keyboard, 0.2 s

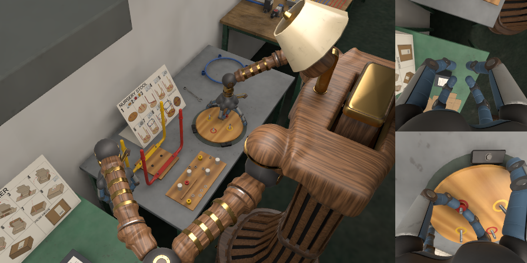R 181 1553 1481, 0 100 0, -54 0 -84, 17, tips 0 -18 162, 128 -1 170, 0 19 162, -129 -1 169. L -288 1189 706, 0 100 0, 89 0 46, 39, tips 0 30 179, 30 0 179, 0 -29 179, -29 0 179. Base. Camera 1579, 1 75 66, 100 -1 0

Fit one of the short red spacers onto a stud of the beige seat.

R> x15 index 2 0 -2 ring -3 0 -2
